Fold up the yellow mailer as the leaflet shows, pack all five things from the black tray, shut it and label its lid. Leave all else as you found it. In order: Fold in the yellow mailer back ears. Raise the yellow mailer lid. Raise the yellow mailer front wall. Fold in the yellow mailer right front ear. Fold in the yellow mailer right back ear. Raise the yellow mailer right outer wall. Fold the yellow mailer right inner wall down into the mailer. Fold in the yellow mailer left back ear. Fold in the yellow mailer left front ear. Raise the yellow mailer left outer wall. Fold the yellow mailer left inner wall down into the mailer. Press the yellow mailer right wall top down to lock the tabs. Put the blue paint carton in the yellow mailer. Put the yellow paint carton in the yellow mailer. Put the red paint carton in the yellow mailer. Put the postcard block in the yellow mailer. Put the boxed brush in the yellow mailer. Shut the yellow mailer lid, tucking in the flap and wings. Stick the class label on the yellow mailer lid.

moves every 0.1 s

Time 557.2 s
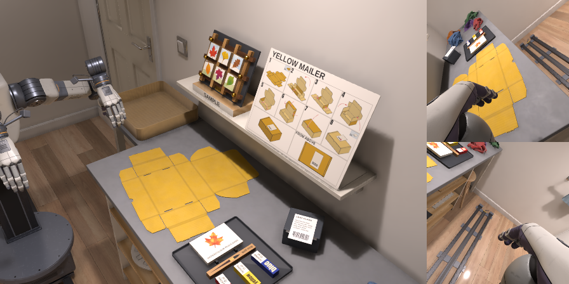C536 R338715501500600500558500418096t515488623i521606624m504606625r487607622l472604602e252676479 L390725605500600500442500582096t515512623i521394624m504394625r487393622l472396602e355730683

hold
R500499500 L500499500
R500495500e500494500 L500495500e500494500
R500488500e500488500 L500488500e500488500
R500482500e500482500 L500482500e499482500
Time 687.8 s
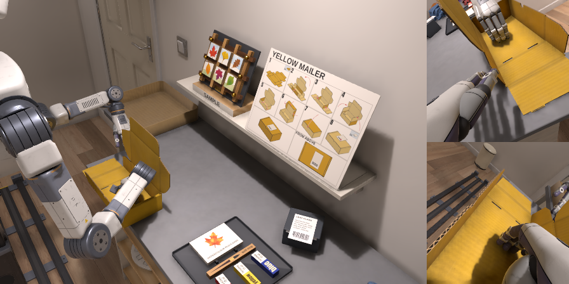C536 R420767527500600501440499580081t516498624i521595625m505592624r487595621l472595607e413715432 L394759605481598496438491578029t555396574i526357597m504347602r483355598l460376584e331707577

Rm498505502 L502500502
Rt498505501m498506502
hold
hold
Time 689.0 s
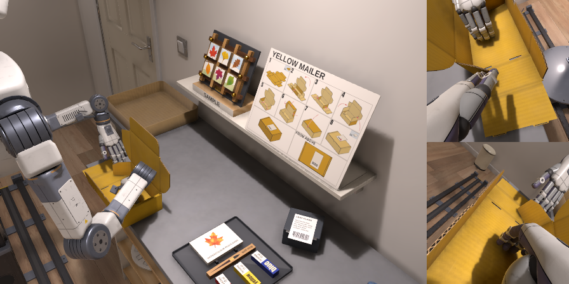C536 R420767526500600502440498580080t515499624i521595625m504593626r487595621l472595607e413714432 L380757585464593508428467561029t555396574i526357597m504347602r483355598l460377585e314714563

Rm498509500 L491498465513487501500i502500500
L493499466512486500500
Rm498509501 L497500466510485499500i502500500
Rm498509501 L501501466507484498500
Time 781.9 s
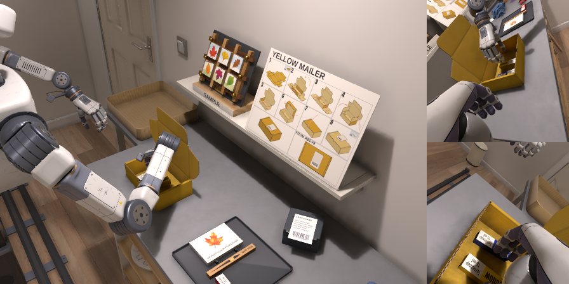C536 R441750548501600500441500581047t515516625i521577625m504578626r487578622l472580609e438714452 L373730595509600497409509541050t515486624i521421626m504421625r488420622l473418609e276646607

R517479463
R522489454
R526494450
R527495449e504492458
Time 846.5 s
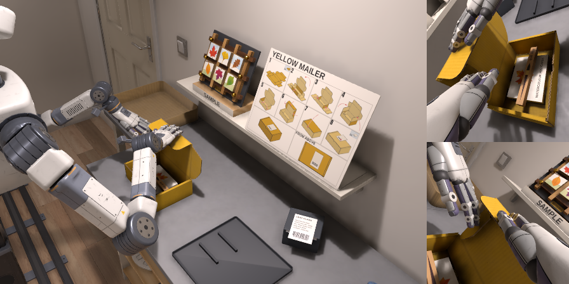C536 R451727551509594533525466591031t555604574i527645595m504654602r482645597l460623585e445708433 L413733579495600502403495522030t556396575i527357597m506346598r483354597l460378585e321719579

Rm501497501 L475500533500519500500m497499498e479485521
Ri499490511m502496502 L482501537499519501500m498499499e487483523
Rm502495504 L488501541499519501500m499500502e496482523
Rm502496503 L495501545500519500500m501502504
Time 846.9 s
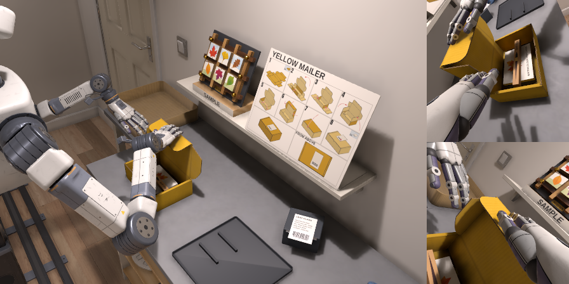C536 R451728551509594532525466591031t555604574i527646594m504653600r482645597l460623585e445708432 L406733594495600502412495546030t556396575i527357597m503345598r483355597l460378585e315713587

Ri499489512m502496504 L499501544500518500500m501502504
L501501530500512500500m501503504
Rm502497505 Lm500501503
Ri498489512 L500501502m500500501
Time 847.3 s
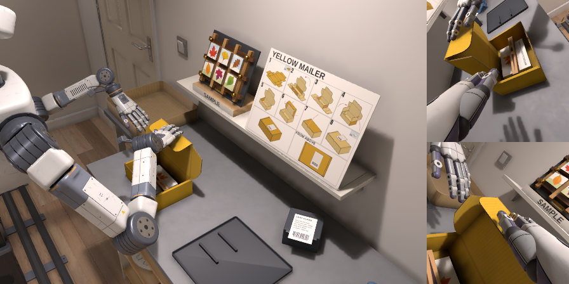C536 R451728551509594533525466591031t555604574i527645595m504654600r482645597l460623585e445708432 L406733604496600503419495558029t556396575i527357597m504347602r483355597l460378585e318708593

Ri498488512m503496506
hold
hold
Ri498487513m503495506 L502501501
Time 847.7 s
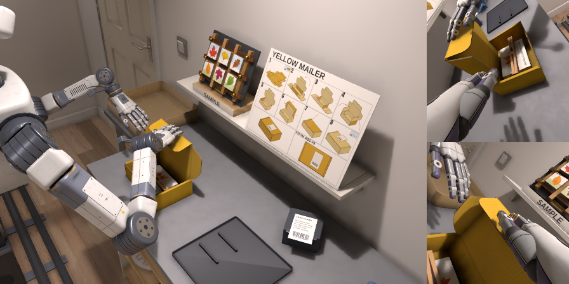C536 R451727551509594533525466591030t555604574i527644596m504654601r482645597l460623585e445708433 L406733604496600503419495558029t556396575i527357597m504347602r483355597l460378585e318708593

L503502502
Ri498487513m503495506
R500510499i498487513
hold
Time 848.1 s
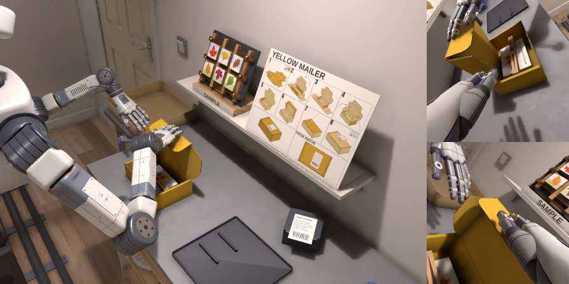C536 R451727551509594533525466591030t555604574i527644596m504654602r482645597l460623585e445708432 L406733604496600503419495558029t556396575i527357597m504347602r483355597l460378585e318708593

Ri498487512
hold
R501505499
R501494500
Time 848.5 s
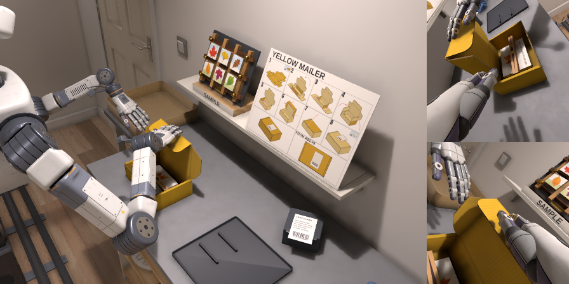C536 R451727551509594532525466591029t555604574i528642598m505652603r482645597l460623585e445708433 L406733604496600503419495558029t556396575i527357597m504347602r483355597l460378585e318708593

R502483500m502496505
R503476501i497489510
R506477491497499501500m498503497 L491498496499497498500
R509482474498496501500i498499501m498504495 L475495488497491494500
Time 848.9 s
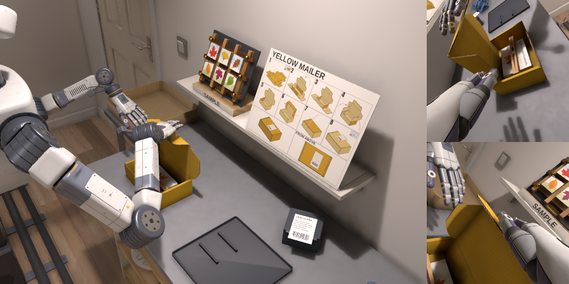C536 R452719549507595529525470592022t555604574i525631609m506651605r482645597l460623585e449705435 L404733603498600502417497556029t556396575i527357597m504347602r483355597l460378585e317708593

R512487458499494500500i501509492 L461492481495486490500
R513489452499493500500i502511490 L455490477494484489500e436510468
R513490452499493500500i502509492 L462487479495484489500e446508466
R515491454499493501500i501505495 L475483484495486491500
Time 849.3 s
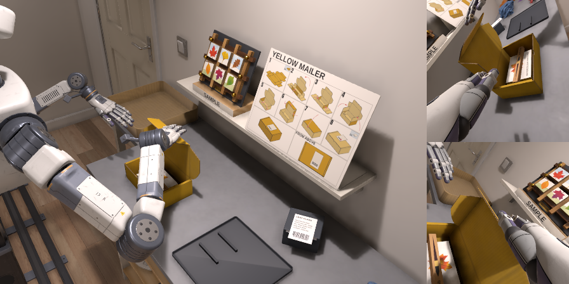C536 R457714531505596528516471594029t555604574i527643598m505653602r482645597l460623585e453693416 L389728595513599496408514537029t556396575i527357597m504347602r483355597l460378585e294712582

R516492455499494501500 L495476490496490492500
R516492455499494500500 L514466495496493492500
R515492454499494500500i500500499 L530463496497494493500
R515493454499493501500i500500499 L538466493498495494500
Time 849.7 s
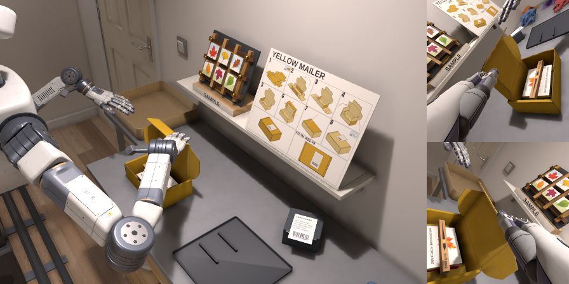C536 R463711512503596528507472596029t555604574i526641600m505653602r482645597l460623585e451677397 L396715592524597493407525526029t556396575i527357597m504347602r483355597l460378585e294713580

R517497456498493501500i500499500 L544476487499494496500e543508508
R519503458497492501500i500503496 L548487482500492497500e546511500
R520509461495492500500 L552496477500490498500e548513493
R523515463494491500500 L553500474500489499500e549513488
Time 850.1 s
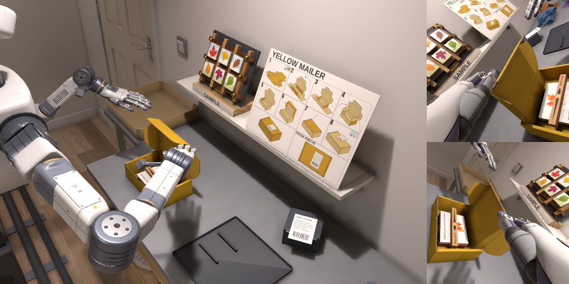C536 R470712496500597523497477597028t555604574i526640601m505653602r482645597l460623585e447661385 L415711585528596496405528515029t556396575i527357597m504347602r483355597l460378585e311717581

R524520464493490500500 L554501473500489499500e551512484
R525522464492490500500 L554502473500489499500e551510480
R528523477491489499500i500499500 L547503473500492499500e543508479
R533522501491486498500i501503496 L533505474500496499500
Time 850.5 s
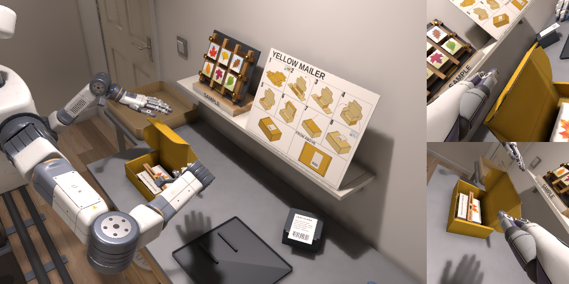C536 R481721484498599513483487598027t555604574i526639602m505653602r482645597l460623585e447661385 L435711574528596499404528503029t556396575i527357597m504347602r483355597l460378585e331721574

R537522521491484497500e525551549 L521506476
R539522530491483497500e528545561 L517507478
R540522530491483496500e527531565 L517507479e512502490
R539522529491483496500i500499500 L517507477e511499498
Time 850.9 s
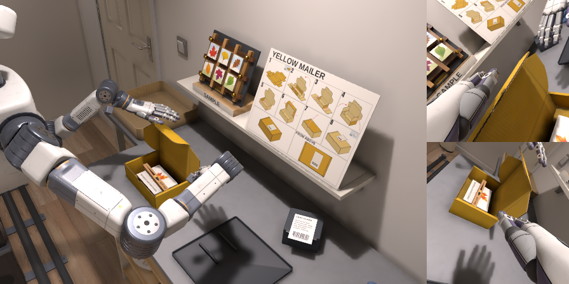C536 R496730494500600501460499592028t555604574i527641601m505653602r482645597l460623585e457679407 L442714565529596499404529503029t556396575i527357597m504347602r483355597l460378585e338722569

R531517522492487497500i500503496 L514505481e507497503
R516508512495493498500 L507503490e503498503
Le500499501
R499500499500500499500
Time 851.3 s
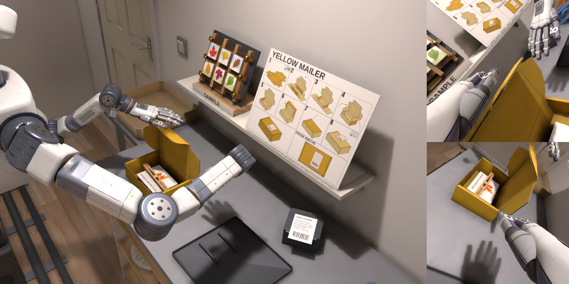C536 R502733498502600495452506587028t555604574i526641600m505653602r482645597l460623585e462681421 L445715561529596499404529503029t556396575i527357597m504347602r483355597l460378585e340721570

R499500499 L499499499
Ri500499500
Ri500503496
R501501501 L500500500
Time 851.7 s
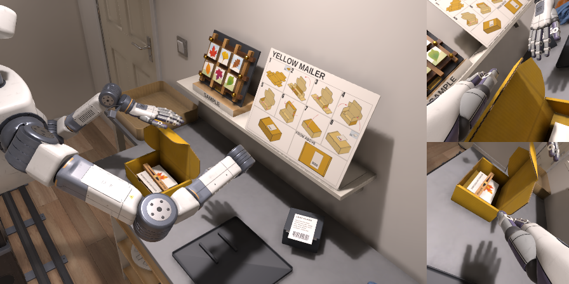C536 R503733498502600495452505588028t555604574i526640602m505653602r482645597l460623585e462681421 L445715561529596499404529503029t556396575i527357597m504347602r483355597l460378585e340721569

hold
hold
Ri500499500
Ri501502497
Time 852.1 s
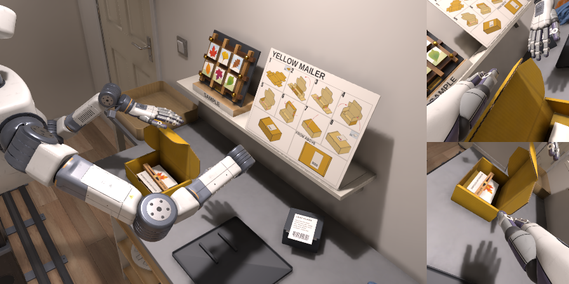C536 R503733498502600495452505588028t555604574i526639602m505653602r482645597l460623585e462681421 L444715561529596499404529503029t556396575i527357597m504347602r483355597l460378585e340721569

Ri501503496
R502500501 L500502500
R510500508 L500510500
R518500517 L500519499
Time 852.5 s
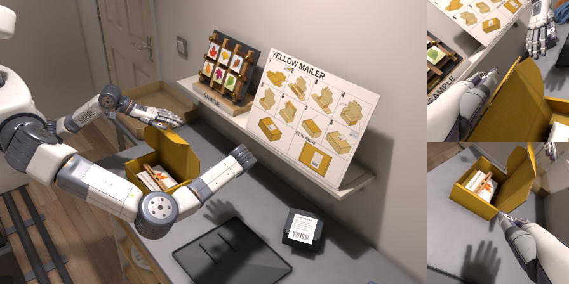C536 R505733500502600495452505588028t555604574i527640601m505653602r482645597l460623585e463681423 L444717561529596499404529503029t556396575i527357597m504347602r483355597l460378585e339722569

R517500523i500503496 L500525500
R509500524 L500527500
R496499523 L499526500
R484499521 L498525498
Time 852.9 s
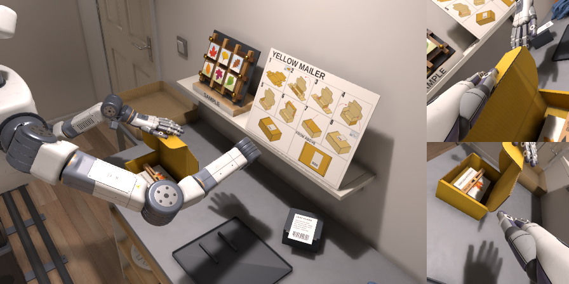C536 R507733510502600495452505588028t555604574i526640601m505653602r482645597l460623585e465682434 L444727561529596499404529503029t556396574i527357597m504347602r483355597l460378585e334724567

R475500508 L499517499
R471501494500501500500 Lt499500501
R471500484500502500500 Li500503504
R471500483500503500500
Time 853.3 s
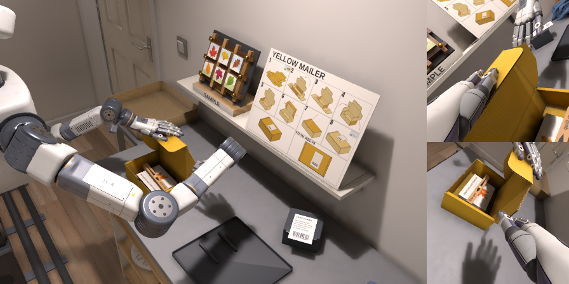C536 R496733507503600495454506589028t555604574i525640601m505653602r482645597l460623585e462684426 L444729560531595499405531503031t556396574i527353592m504347602r483355597l460378585e332724566

R470500484500503501500i501503495e491496465 Li500504505
R469500487501504501500i503504495 Lt500501501i500505506
R467500492501507501500i504504494 Li500505506
R466501497500511500500i505504494 Lt498500502i500505506
